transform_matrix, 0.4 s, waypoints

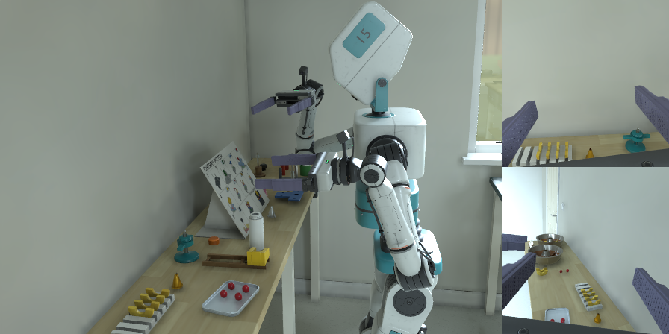R 398 61 475, 42 90 -13, 90 -43 -5, 128. L 348 441 381, 99 -15 -7, -14 -98 17, 128. Base. Camera 125 1695 739, 20 -94 -26, -98 -20 -4
right matrix: 0.101 0.903 0.417 0.398 0.094 -0.426 0.900 0.061 0.990 -0.051 -0.128 0.475; gripper: 0.128
left matrix: 0.093 -0.137 0.986 0.348 0.160 -0.976 -0.150 0.441 0.983 0.172 -0.069 0.381; gripper: 0.128
base: 0.000 0.000 0.000

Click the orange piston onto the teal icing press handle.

right matrix: 0.102 0.903 0.418 0.398 0.094 -0.427 0.900 0.061 0.990 -0.052 -0.128 0.475
left matrix: 0.094 -0.137 0.986 0.348 0.160 -0.976 -0.151 0.441 0.983 0.172 -0.070 0.381
base: 0.046 0.005 0.232
